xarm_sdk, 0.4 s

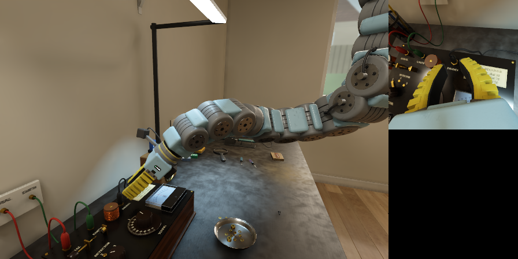R 565 398 130, 50 51 -70, 72 -70 0, 28. Base. Camera 127 642 415, 64 -73 -24, -75 -66 1
arm.set_servo_cartesian([564.9, 397.9, 130.2, -179.9, -45.3, 45.6])
arm.set_gripper_position(259)
base.move(0.0, 0.0, 0.0)

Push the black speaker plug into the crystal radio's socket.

arm.set_servo_cartesian([546.2, 377.6, 204.6, -179.9, -45.3, 45.7])
arm.set_gripper_position(619)
